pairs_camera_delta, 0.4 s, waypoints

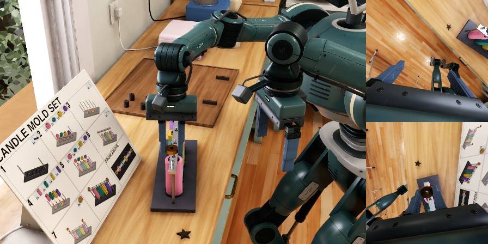R -25 58 1080, -1 93 36, -100 -2 4, 28. L 173 47 899, 0 86 51, -25 -50 83, 110. Base. Camera 786, 0 -86 -51

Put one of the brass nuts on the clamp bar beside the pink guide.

R: position x=+0 y=+5 z=+4 grip=-11 | L: position x=+0 y=-1 z=+0 | base forward=+0 left=+0 turn_left=+0.0
